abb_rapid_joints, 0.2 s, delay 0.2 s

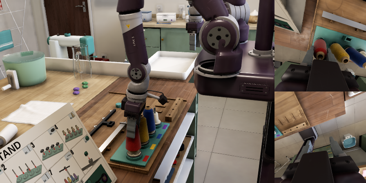R joints 51 1 41 110 0 29 -41, 246 -417 278, -1 1 -100, -17 -99 -1, 62. L joints 5 28 45 114 0 -15 0, 332 213 129, 14 1 -99, 9 -100 0, 42. Torso joints 907. Base. Camera -40 1059 650, 35 -86 -38, -93 -36 -4
T_ROB_R: MoveAbsJ [51.1,1.2,40.8,109.6,0.1,28.8,-41.5], vmax, fine, tool0;
T_ROB_R: g_MoveTo 62.4;
T_ROB_L: MoveAbsJ [5.2,28.1,44.8,113.8,0.3,-14.9,-0.1], vmax, fine, tool0;
T_ROB_L: g_MoveTo 42.3;
Set_torso [906.7];
Set_base [0.0,0.0,0.0];

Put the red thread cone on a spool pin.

T_ROB_R: MoveAbsJ [50.9,1.3,40.8,109.6,0.0,28.9,-41.3], vmax, fine, tool0;
T_ROB_L: MoveAbsJ [5.4,30.7,45.8,111.7,0.1,-16.5,-0.1], vmax, fine, tool0;
T_ROB_L: g_MoveTo 32.5;
Set_base [-0.1,0.0,0.0];
